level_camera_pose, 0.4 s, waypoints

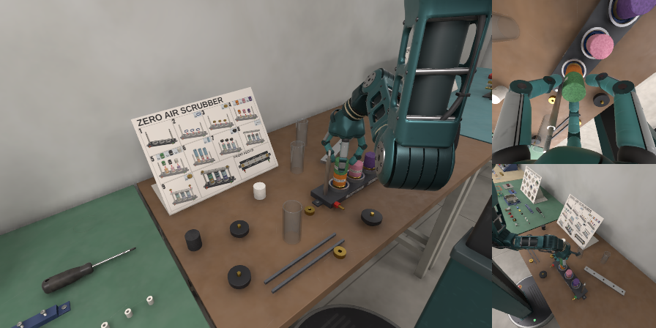R 248 425 651, 0 100 0, 65 0 -76, 45, tips 0 -31 152, 26 15 152, -26 15 153. Base. Camera 1336, -4 53 84, 100 8 0
R562606413500600500565500424045t500500500i500500500m500500500 B500500500

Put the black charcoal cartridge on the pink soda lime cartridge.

R562605413500600500565500424049t500499500i503502500m498502500
